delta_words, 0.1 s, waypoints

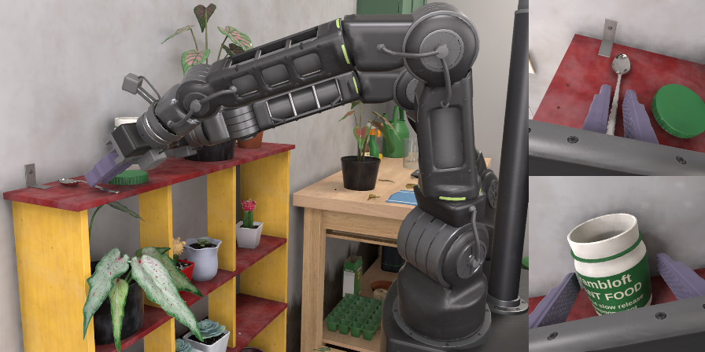R -272 151 1101, -88 26 39, 41 0 91, 100. L -283 174 882, -73 57 37, 46 0 89, 18. Camera 485, 0 19 98, 100 -1 0

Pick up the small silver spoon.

R left 13 down 4 away 5 tipaway 0 L down 2 away 1 tipaway 0
